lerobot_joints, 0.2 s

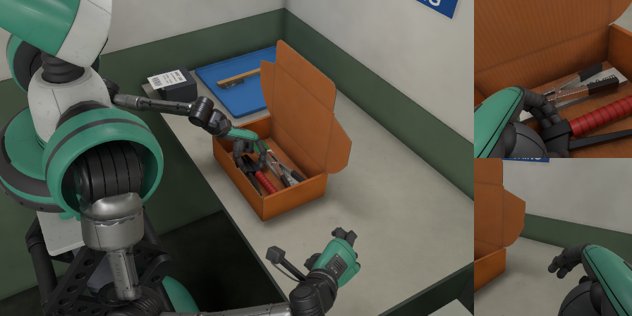R joints -10 19 44 110 87 -78 -27, 389 -377 141, 29 61 -74, 90 9 42, 66, tips 15 6 124, 24 87 126, 6 88 125, -10 40 66, -22 39 60. L joints 21 33 -48 115 16 -62 65, 438 18 27, 1 -40 -92, -100 0 -1, 32, tips 15 -22 124, 24 -70 125, 6 -69 125, -10 -43 56, -22 -42 51. Torso joints 330. Base. Camera -45 -823 957, 34 65 -68, 88 -47 -1
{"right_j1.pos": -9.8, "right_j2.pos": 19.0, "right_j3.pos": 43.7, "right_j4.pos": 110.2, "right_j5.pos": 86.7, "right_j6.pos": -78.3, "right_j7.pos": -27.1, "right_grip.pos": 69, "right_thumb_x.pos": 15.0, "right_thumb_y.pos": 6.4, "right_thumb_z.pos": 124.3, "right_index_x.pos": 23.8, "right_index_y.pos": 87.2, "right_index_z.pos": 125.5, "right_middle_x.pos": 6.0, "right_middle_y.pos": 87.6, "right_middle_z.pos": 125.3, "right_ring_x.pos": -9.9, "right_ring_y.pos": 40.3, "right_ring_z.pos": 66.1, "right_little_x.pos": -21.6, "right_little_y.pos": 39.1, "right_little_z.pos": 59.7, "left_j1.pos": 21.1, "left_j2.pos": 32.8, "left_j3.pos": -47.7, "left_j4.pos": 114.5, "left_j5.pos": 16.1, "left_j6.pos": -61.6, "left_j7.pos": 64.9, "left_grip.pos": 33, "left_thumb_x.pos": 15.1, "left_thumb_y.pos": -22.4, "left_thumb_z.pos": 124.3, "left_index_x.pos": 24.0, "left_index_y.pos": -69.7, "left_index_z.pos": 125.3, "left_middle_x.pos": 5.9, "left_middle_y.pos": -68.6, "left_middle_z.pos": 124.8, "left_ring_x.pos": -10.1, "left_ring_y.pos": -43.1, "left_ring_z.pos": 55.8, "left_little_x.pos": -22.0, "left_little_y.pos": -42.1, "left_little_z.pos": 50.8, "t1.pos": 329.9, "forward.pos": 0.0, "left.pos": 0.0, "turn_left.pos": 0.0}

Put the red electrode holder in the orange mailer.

{"right_j1.pos": -9.8, "right_j2.pos": 19.0, "right_j3.pos": 43.7, "right_j4.pos": 110.2, "right_j5.pos": 86.7, "right_j6.pos": -78.3, "right_j7.pos": -27.1, "right_grip.pos": 69, "right_thumb_x.pos": 15.2, "right_thumb_y.pos": 6.0, "right_thumb_z.pos": 124.3, "right_index_x.pos": 23.7, "right_index_y.pos": 87.4, "right_index_z.pos": 125.5, "right_middle_x.pos": 6.0, "right_middle_y.pos": 87.8, "right_middle_z.pos": 125.3, "right_ring_x.pos": -10.0, "right_ring_y.pos": 40.1, "right_ring_z.pos": 66.6, "right_little_x.pos": -21.2, "right_little_y.pos": 38.6, "right_little_z.pos": 59.0, "left_j1.pos": 21.5, "left_j2.pos": 32.8, "left_j3.pos": -47.6, "left_j4.pos": 115.1, "left_j5.pos": 16.4, "left_j6.pos": -62.7, "left_j7.pos": 64.8, "left_grip.pos": 20, "left_thumb_x.pos": 15.2, "left_thumb_y.pos": -22.4, "left_thumb_z.pos": 124.3, "left_index_x.pos": 23.9, "left_index_y.pos": -69.7, "left_index_z.pos": 125.3, "left_middle_x.pos": 6.0, "left_middle_y.pos": -68.6, "left_middle_z.pos": 124.8, "left_ring_x.pos": -10.2, "left_ring_y.pos": -43.3, "left_ring_z.pos": 55.7, "left_little_x.pos": -21.5, "left_little_y.pos": -41.6, "left_little_z.pos": 51.2, "t1.pos": 329.9, "forward.pos": 0.0, "left.pos": -0.1, "turn_left.pos": 0.0}
